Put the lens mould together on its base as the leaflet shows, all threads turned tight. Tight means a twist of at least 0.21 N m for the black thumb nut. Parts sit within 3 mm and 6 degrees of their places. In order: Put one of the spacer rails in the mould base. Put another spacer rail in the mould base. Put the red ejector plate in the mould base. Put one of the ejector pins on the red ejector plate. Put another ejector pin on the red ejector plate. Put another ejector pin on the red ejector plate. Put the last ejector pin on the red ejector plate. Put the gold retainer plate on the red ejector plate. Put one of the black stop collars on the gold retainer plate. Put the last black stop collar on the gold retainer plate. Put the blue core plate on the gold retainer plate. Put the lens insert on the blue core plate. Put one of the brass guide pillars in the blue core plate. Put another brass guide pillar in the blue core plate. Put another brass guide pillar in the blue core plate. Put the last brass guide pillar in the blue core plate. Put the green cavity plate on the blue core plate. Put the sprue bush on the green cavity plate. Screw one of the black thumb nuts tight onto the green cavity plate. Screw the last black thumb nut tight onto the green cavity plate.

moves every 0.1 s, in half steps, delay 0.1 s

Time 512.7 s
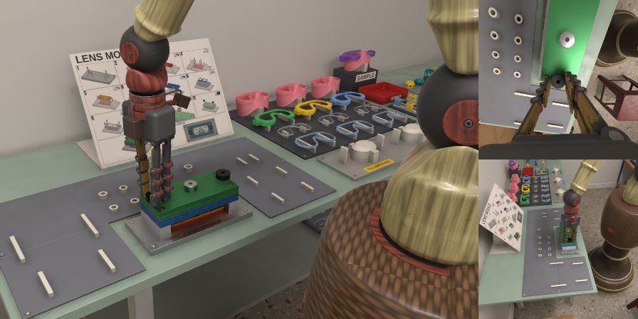C528 R460626442500600500577500436031e517474411

hold
R503496501500508500500
R503496501500542500500
R503496501500580500500
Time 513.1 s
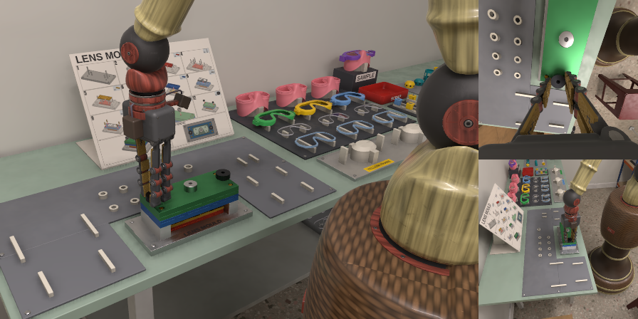C528 R460626442500600500573500432030e517474411

R503498501500598500500
R503498501500600500500
R504496500500602500500
R504496500500602500500
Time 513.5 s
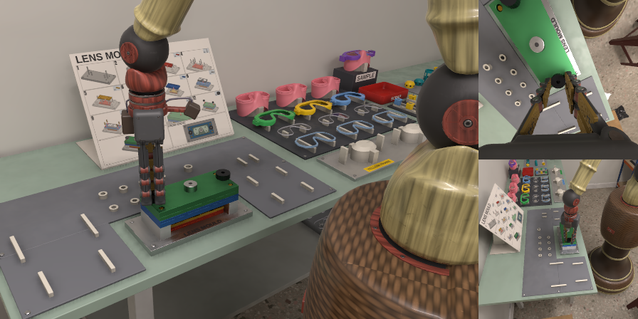C528 R460626442500600500509500400030e517474411

R504496500500602500500
R504496500500600500500
R504496498500600500500
R504496498500602500500
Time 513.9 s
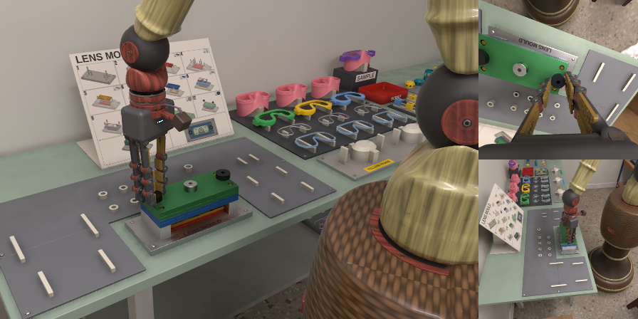C528 R460626443500600500438500422030e517474411

R505496497500602500500
R505496497500602500500
R505496497500602500500
R503496496500602500500
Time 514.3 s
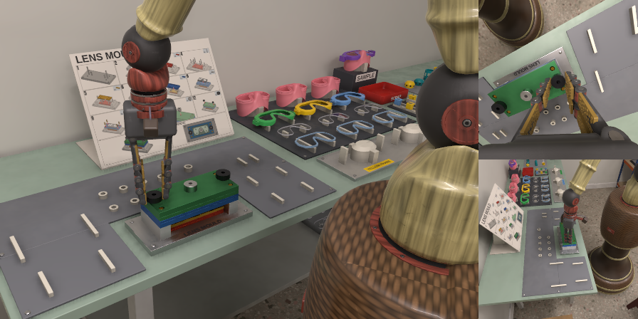C528 R460626443500600500401500487030e518474411

R504496498500602500500
R502498499500602500500
R502498499500604500500
R504498500500598500500
